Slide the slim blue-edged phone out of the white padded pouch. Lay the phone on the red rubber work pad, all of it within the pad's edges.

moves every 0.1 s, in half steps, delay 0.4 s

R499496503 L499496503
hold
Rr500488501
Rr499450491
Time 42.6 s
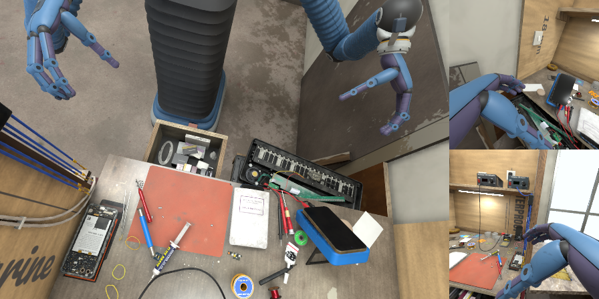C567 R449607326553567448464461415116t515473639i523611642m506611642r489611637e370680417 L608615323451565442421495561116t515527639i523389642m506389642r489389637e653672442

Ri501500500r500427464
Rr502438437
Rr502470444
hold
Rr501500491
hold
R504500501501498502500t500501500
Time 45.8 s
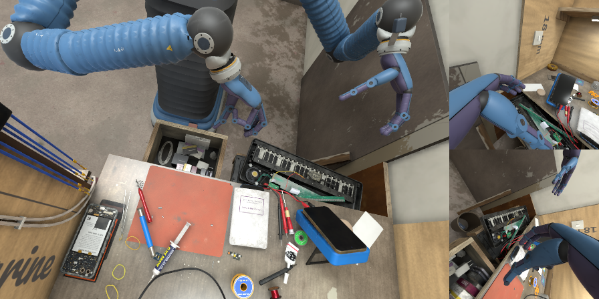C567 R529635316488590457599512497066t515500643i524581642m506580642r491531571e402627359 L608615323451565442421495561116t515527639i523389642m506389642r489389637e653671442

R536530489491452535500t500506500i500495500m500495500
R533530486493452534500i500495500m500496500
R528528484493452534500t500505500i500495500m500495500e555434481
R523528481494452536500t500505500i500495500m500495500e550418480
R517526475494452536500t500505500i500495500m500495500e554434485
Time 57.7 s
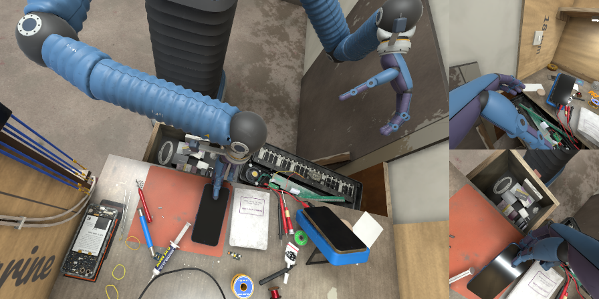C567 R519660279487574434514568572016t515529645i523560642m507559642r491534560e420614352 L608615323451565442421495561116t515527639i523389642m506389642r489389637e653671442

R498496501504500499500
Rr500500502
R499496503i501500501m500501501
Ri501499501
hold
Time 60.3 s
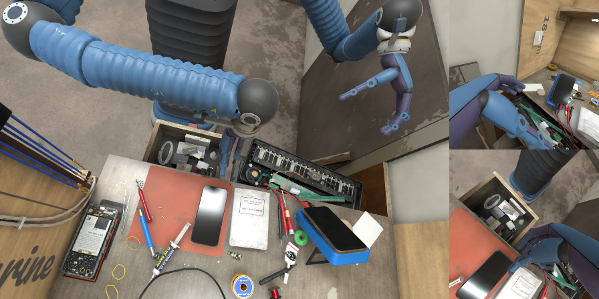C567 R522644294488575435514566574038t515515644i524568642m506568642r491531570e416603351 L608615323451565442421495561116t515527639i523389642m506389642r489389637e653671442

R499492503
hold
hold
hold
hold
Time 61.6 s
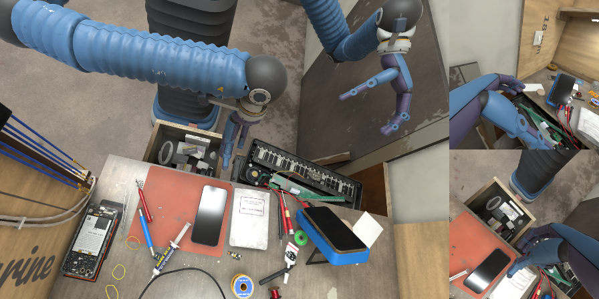C567 R523638296487572432513569571046t515511644i524572642m506572642r491531570e415597350 L608615323451565442421495561116t515527639i523389642m506389642r489389637e653671442

done
